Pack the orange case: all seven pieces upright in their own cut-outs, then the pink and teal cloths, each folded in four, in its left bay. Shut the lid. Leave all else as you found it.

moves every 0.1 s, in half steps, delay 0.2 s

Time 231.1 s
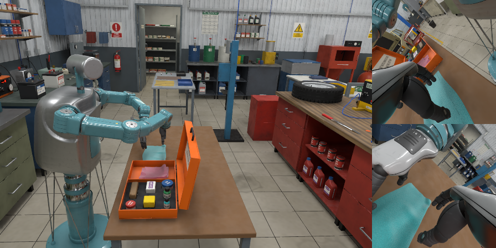C520 R466670637500600501494499600070t515504624i521589626m504590625e433622551 L437681635512599499494502600070t515495624i521411625m504410626e396627720

R493512500 L500540500
L500520500
R498502499
hold
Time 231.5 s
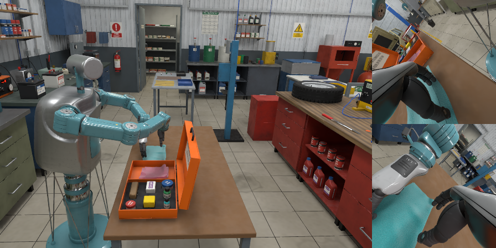C520 R464673637500600501494499600070t515504624i521589626m504590625e433624550 L437692635512599499494502600070t515495624i521411625m504410626e395631719

hold
hold
L497502501t500494500i500505500m500505500
R502500501
Lm500505500
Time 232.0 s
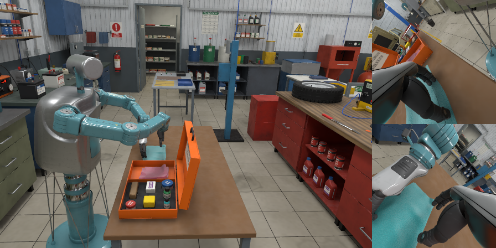C520 R464673636500600501494499600070t515504624i521589626m504590625e433624550 L437692635513599499494502600070t515496624i521411625m504410626e395631719

Lt500494500i500505500m500505500
L498500499i500505500m500505499
Lt501494500i500505500m500505499
Lt501495500i500505500m500505500
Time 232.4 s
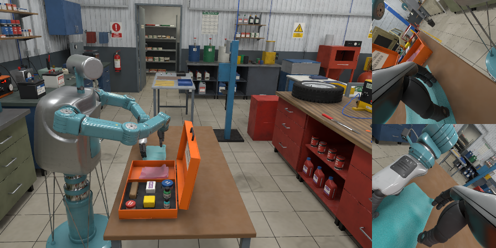C520 R464673636500600501494499600070t515504624i521589626m504590625e433624550 L437692635513599499494502600062t514492624i521415625m504417626e395631719

Lt501495500i500505500m500505500
Lt500495500i500505500m500504500
Li500505500m500505500
Lt500495500i500505500m500505500
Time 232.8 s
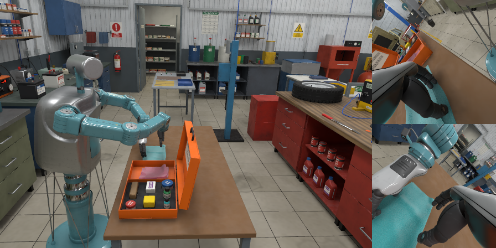C520 R464673636500600501494499600070t515504624i521589626m504590625e433624550 L437692635513599499494502600051t515487624i521419625m504423625e395631719

Li500505500
Lt500496500i500505500m500505500
Lt500496500i500505500m500505500
Lt500496500i500506500
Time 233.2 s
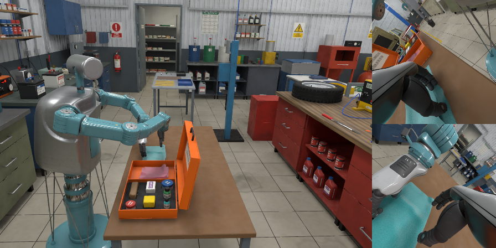C520 R464673636500600501494499600070t515504624i521589626m504590625e433624550 L436692635513599499494502600043t515484624i521423626m505428625e395631719

Lt500496500i500506500m500505500
Lt500495500i500506500m500505500
Li500507499
Lt500495500i500507499m500505500
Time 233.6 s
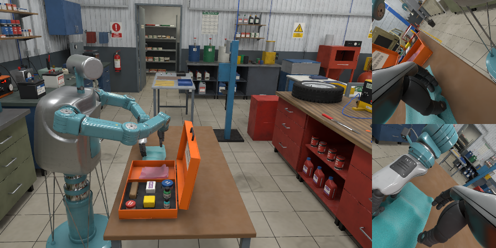C520 R464673636500600501494499600070t515504624i521589626m504590625e433624550 L436692635513599499494502600035t515480624i521426626m505434625e395631719

Lt500495500i500507499m500505500
hold
Lt501495500i500505500m500505500
Lt501494500i500505500m499505500
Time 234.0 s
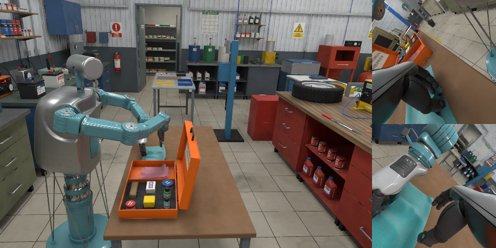C520 R464673636500600501494499600070t515504624i521589626m504590625e433624550 L436692635513599499494502600025t514476624i521432625m505440625e395631719

Li500505500m499505500
L502500501t500494500i500506500m500505500
Lt500495500i500507500m500505500
L503502502t500495500i500507500m500505500
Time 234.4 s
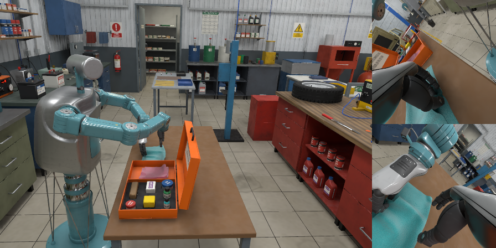C520 R464673636500600501494499600070t515504624i521589626m504590625e433624550 L436692635513599499494502600015t515470625i521435626m504445625e395631719

L502502501t500494500i500508499m500505500
Lt500494500i500504499m500506500
Lt500493500
Lt500494498i500507498m501504497
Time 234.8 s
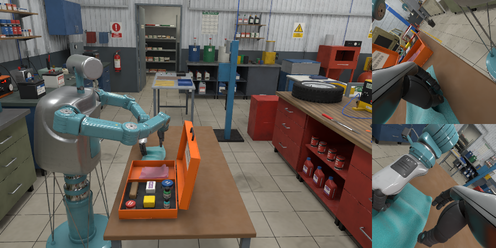C520 R464673636500600501494499600070t515504624i521589626m504590625e433624550 L437692635513599499494502600007t515467625i521440627m504449627e395631719

Lt500487496i499512497m501507496
Lt501481493i499516495m501509495
L501500498t501479492i499514495m501510495
L503486499
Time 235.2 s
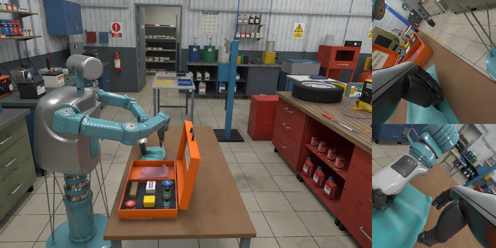C520 R464673637500600501494499600070t515504624i521589626m504590625e433624550 L437692635513599499494502600002t516464625i521445625m504450627e395631719

L507470500t501480493m501508496
L512452501t501481493i499509497
R498502499 L514442500e512470501
R500516500 L516446501
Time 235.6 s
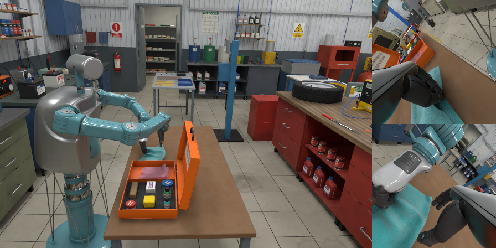C520 R464673637500600501494499600070t515504624i521589626m504590625e433624550 L438688635512599499494502600000t516464625i521448624m504451627e395630720

R500536500 L514454500
R500558500 L509474501
R500570500 L504490501
R500564500 L500498500
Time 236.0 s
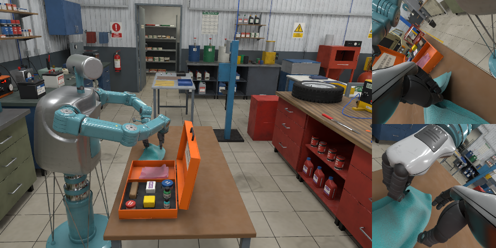C520 R464680636500600501494499600070t515504624i521589626m504590625e432628551 L441677635513599499494502600000t516464625i520449625m504451626e398624720

R500548500
R500526500
R500510500
hold
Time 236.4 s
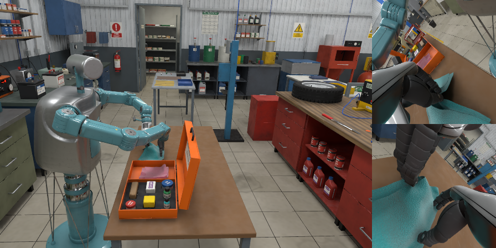C520 R464690636500600501494499600070t515504624i521589626m504590625e430633553 L441676635513599499494502600000t516464625i520449625m504451626e398624720

hold
R500502500t500504500i500498500m500497500 L500502500
Rt500506500i500497500m500495500 L500504500
R500502500i500497500m500495500
Rt500505500i500496500m500495500
Rt500505500i500496500m500495500
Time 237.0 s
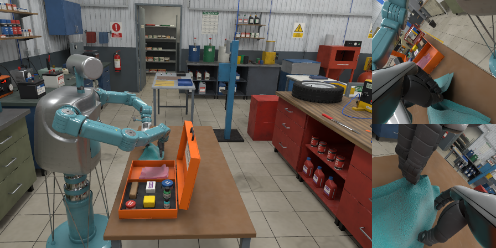C520 R464691636500600501494499600066t515507624i521588626m504587625e430633553 L441677635513599499494502600000t516464625i520449625m504451626e398624720

Rt500505500i500496500m500495500
Rt500504500i500496500m500495500
Rt500504500i500495500m500495500
Rt500504500m500495500
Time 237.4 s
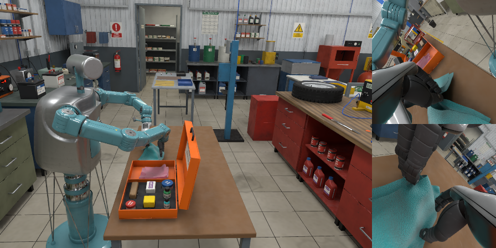C520 R464691636500600501494499600055t515513624i521583626m504581625e430633553 L441677635513599499494502600000t516464625i520449625m504451626e398624720

Rt500504500i500495500m500495500
Rt500504500i500495500m500495500
Ri500494500m500495500
Rt500504500i500494500m500495500
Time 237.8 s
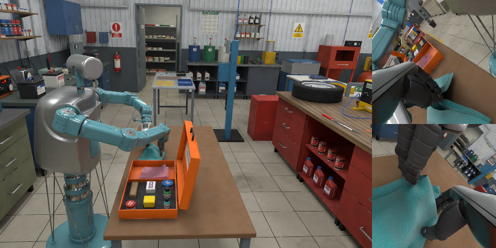C520 R464691636500600501494499600045t515517624i521578626m504575625e430633553 L441677635513599499494502600000t516464625i520449625m504451626e398624720

Ri500494500m500495500
Rt500504500i500494500m500495500
Rt500504500i500493500m500495500
Rt500504500i500493500m500495500
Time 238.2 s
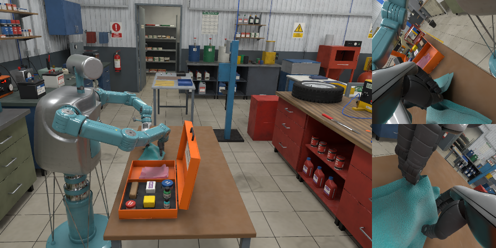C520 R464691636500600501494499600034t515521624i521571626m504569625e430633553 L441677635513599499494502600000t516464625i520449625m504451626e398624720

Rt500504500i500493500m500495500
Rt500504500i500493499m500495500
Rt500504500i500493499m500495500
Rt500505500i500494500m500495500
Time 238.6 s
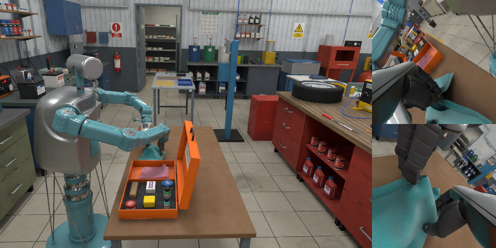C520 R464691636500600501494499600024t515525624i521564626m504563625e430633553 L441677635513599499494502600000t516464625i520449625m504451626e398624720

Rt500505500i500495500m500495500
Rt500505500i500495500m500495500
Rt500505500i500494500m500495500
Rt499505500i500494500m500495500
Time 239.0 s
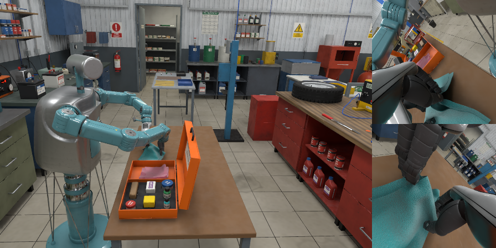C520 R464691636500600501494499600012t516530624i521557626m504557625e430633553 L441677635513599499494502600000t516464625i520449625m504451626e398624720

R500496500t499505500i500493499m500494500 L500498500
R502480501t500506500m500494500 L498490499
R504460501t500507499m500494499 L496478499
R507440500i499496498m500497498e514464493 L494464501
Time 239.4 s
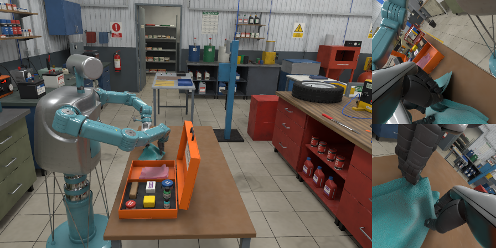C520 R464690636500600501494499600002t515534625i522550626m504551626e430633553 L441677635513599499494502600000t516464625i520449625m504451626e398624720

R507430500t501515496i499491497m500495497 L494454501
R509424501t502521493i498488495m501494496 L497450501
R509422501t502522493i498487495m501493497 L501446498
R510420500 L503448499
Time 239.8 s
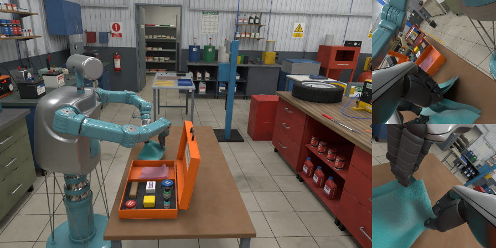C520 R465677637500600501494499600001t515533626i522549625m504549626e433625552 L440669635513599499494502600000t516464625i520449625m504451626e398621721

R509420501t502521493 L507450500
R507432500 L507462500
R506448502 L504472501e506482499
R504472501
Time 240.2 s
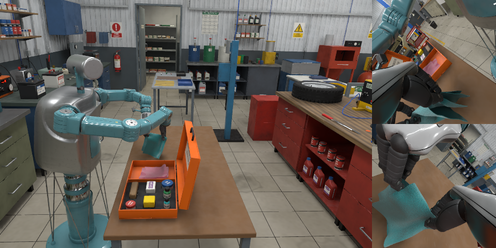C520 R467660637500600501494499600000t514533626i520548625m505549626e434617552 L441658635513599499494502600000t516464625i520449625m504451626e399617720

L500496500
L500500500
hold
hold
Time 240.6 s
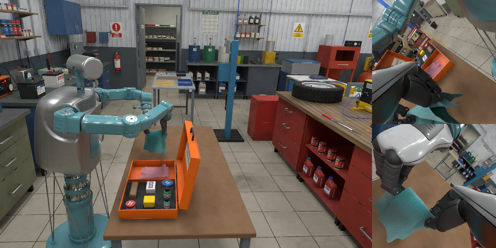C520 R468655637500600501494499600000t514533626i520548625m505549626e434615553 L441655635513599499494502600000t516464625i520449625m504451626e399615720

hold
hold
hold
hold
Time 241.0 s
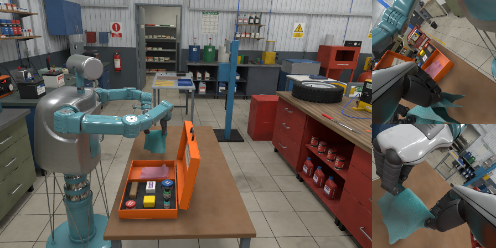C520 R468655637500600501494499600000t514533626i520548625m505549626e434615553 L441655635513599499494502600000t516464625i520449625m504451626e399615720

hold
hold
hold
hold
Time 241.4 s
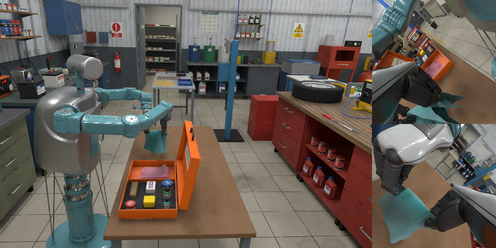C520 R468655637500600501494499600000t514533626i520548625m505549626e434615553 L441655635513599499494502600000t516464625i520449625m504451626e399615720

hold
hold
hold
hold
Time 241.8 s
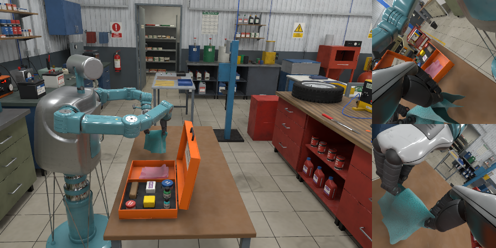C520 R468655637500600501494499600000t514533626i520548625m505549626e434615553 L441655635513599499494502600000t516464625i520449625m504451626e399615720

hold
hold
R500502483e502496479 L501502484
R501506462 L503506463
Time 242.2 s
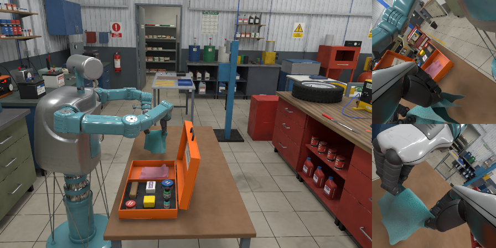C520 R468655637500600501494499600000t514533626i520548625m505549626e434615553 L441655635513599499494502600000t516464625i520449625m504451626e399615720

R505510436 L505510436
R505514419 L505514419
R506514410 L504516409500502500500
R505514407 L504514406
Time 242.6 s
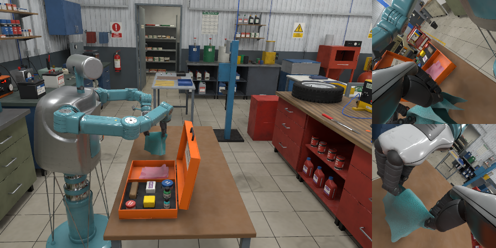C520 R468657629500600501494499600000t514533626i520548625m505549626e435616545 L442656628512599499494502600000t516464625i520449625m504451626e405616716

R504516409e489508420 L503514410
R506516412 L505516414e543504430
R506516417 L506516417
R505516421 L504514420
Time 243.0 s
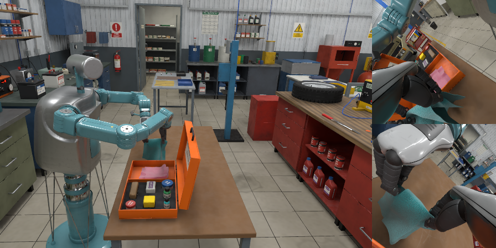C520 R469660610500600502494498600000t514533626i520548625m505549626e433619527 L442660608512599499495502600000t516464625i520449625m504451626e416619701

R504518423 L504516423
R505518426 L505520426
R505524428 L505524428
R506530431 L505528433
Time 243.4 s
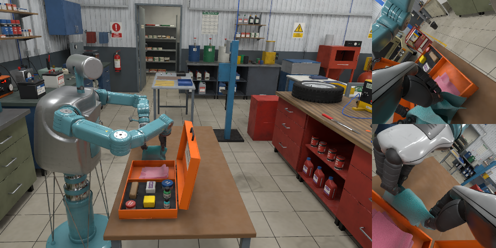C520 R470664591500600502494498600000t514533626i520548625m505549626e428622512 L443664589512599499495502600000t516464625i520449625m504451626e424621682

R505534436 L504534437
R504536440 L502538441
R504538445 L504538445e503514446
R503540449e482508473 L503538449
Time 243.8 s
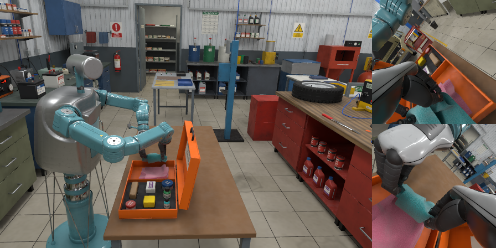C520 R471669578500600502494498600000t514533626i520548625m505549626e424625505 L444669577512599499495502600000t516464625i520449625m504451626e426624672

R503540453 L504538455
R503538461 L503540461
R501534467 L501536467
R502530472 L502530472
